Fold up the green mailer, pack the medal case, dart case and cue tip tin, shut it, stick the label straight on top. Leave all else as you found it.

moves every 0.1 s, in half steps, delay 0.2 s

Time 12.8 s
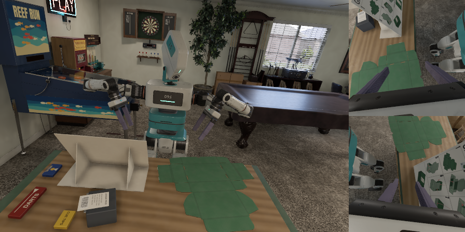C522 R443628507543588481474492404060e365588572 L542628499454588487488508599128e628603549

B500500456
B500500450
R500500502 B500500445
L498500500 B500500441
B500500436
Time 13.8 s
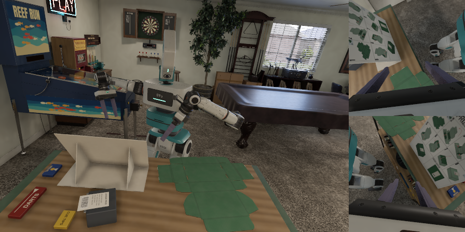C522 R407628542530588464434492425060e366588636 L492628491454588509533508594128e590603497

B500500419
B500500417
R500500502 B500500416
B500500416
B500500416
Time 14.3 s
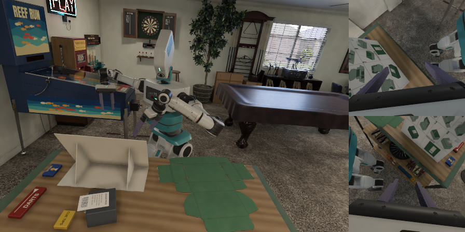C522 R393628570519588457416492447060e379588668 L462628497458588522558508581128e561603478

B500500417
B500500418
B500500419
B500500421
B500500423
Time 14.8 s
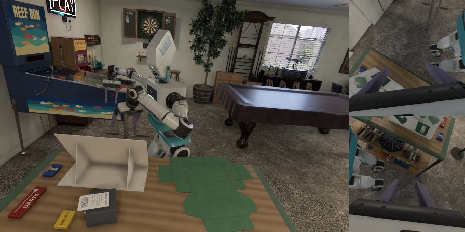C522 R389628606504588453403492476060e406588704 L431628515467588534581508559128e519603465

B500500426
B500500429
B500500433
B500500437
R498500500 B500500441
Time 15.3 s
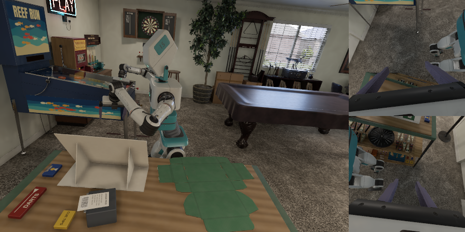C522 R394628637491588454400492504060e439588726 L409628538478588542594508533128e478603465

B500500446
R500500498 B500500451
B500500456
B500500461
B500500467
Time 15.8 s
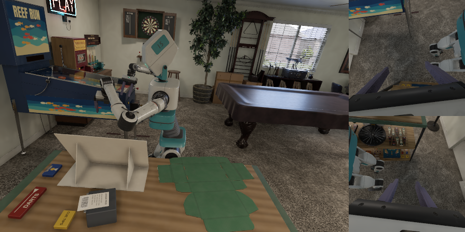C522 R404628658481588457404492525060e468588736 L397628559487588545599508513128e449603473

L500500498 B500500474
B500500480
B500500486
R498500498 B500500492
B499500498
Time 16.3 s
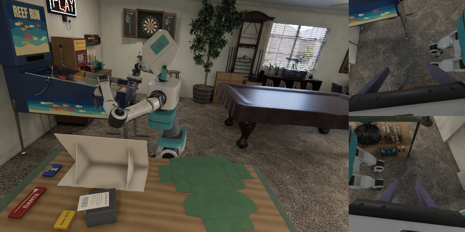C522 R411628668476588459407492536060e485588739 L393628570492588547600508502128e433603481

L500500498 B494500504
B486500511
B477500518
B469499525
B461499530
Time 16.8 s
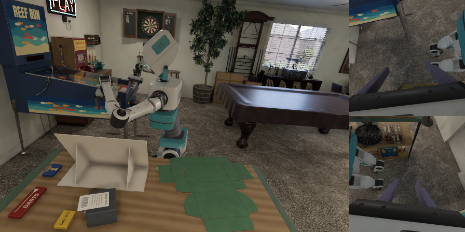C522 R413629666477588459406492534060e486588739 L398629567491588546600508504128e438603480

B454499535
B448498540
R500498498 B443497545
B439497548
L502500498 B436497551
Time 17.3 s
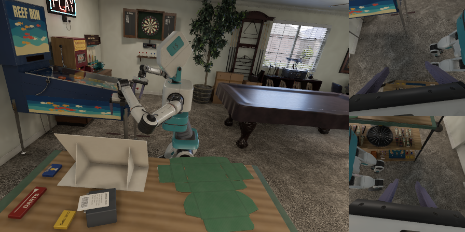C522 R430628651483588456403492521060e492588733 L427628551485588545598508517128e475603470

B433497553
B431497554
L500498502498498500500 B431496555
B431496555
L500500502500500500500 B433497553
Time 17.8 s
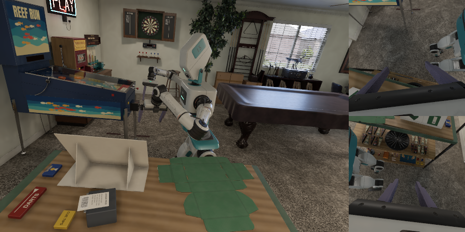C522 R458628633492588454400492501060e502588726 L476628534476588541593508536128e538603465

B435497551
B439497548
B443497545
B449498541
B455499536
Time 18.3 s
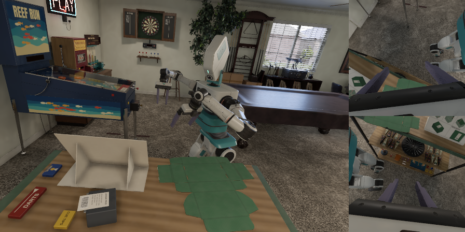C522 R488628621501588453402492482060e513588721 L525628528468588535584508554128e601603472

B462499530
B469499524
R498502502 B476500518
R498502502 L496502499 B485500512
B493500506
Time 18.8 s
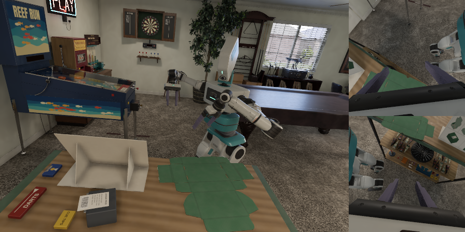C522 R509628617507588453405492470060e522588719 L557628530464588531576508564128e644603485

B501500506
B506500514
B511500525
R500500498 B515501537
B519501548
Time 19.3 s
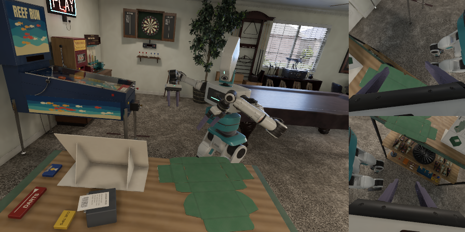C522 R509628613509588454406492466060e520588717 L560628527463588529574508567128e648603486

L500500498 B523501557
R500500498 B526501563
B529502569
R500500498 L502500500 B530502574
B531503576
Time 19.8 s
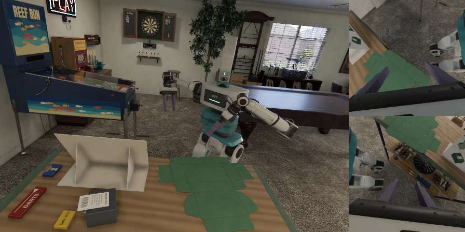C522 R503628583518588457415492448060e495588689 L571628510458588521558508581128e664603487

B532503576
B531502575
B529502572
B527502567
B525501561
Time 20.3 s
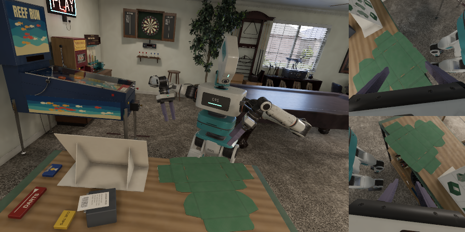C522 R507628536531588465436492424060e464588630 L594628488453588507530508595128e692603497

B522501552
L498500500 B518501543
B513500532
B508500521
R497500504 B504500510
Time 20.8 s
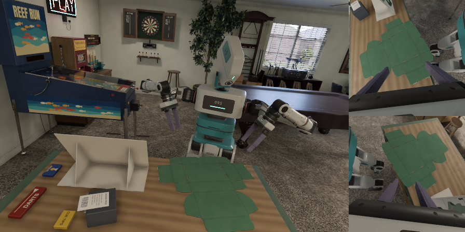C522 R515628511537588471450492414060e456588598 L610628479453588499513508599128e703603505

L498500502
hold
hold
hold
R495526459497490510460 L506542485504492486460
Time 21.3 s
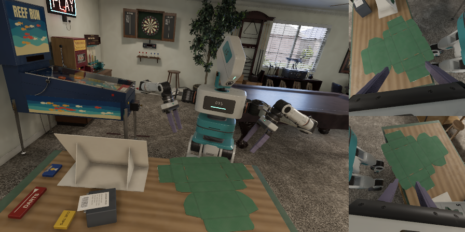C522 R516628508537588471453492412060e455588591 L612628479453588498510508599128e705603507

R492552420493480521460 L512582471508486473460
R491564404493476525460 L513600463508484469460
R490564406493474525500 L515596464506482469460
R490560406493474525460e528496411 L516594468504482468460
R489562404493474525465e534498414 L514594468504482468460
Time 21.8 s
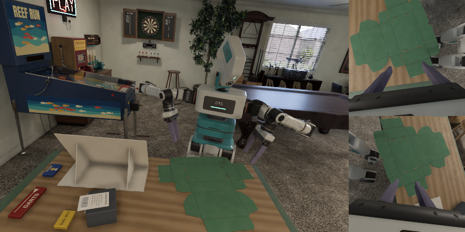C522 R515641490527592473471481406034e459587572 L614648471473596499500501600088e698607500

R489562404493474525500 L515594466504482468460
R488562406495474526500 L514586470502484470460
R490560406495476526500 L509552481500490482460
R492562406495478524500 L503516492499496494500
R494564408497480520500
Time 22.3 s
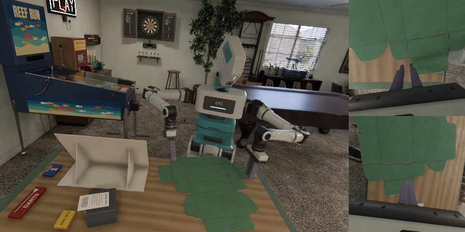C522 R512656466514596475497475403000e467588553 L618670464499600501486499599008e688613494

R495562417498484516500
R499540447497490510500
hold
hold
hold
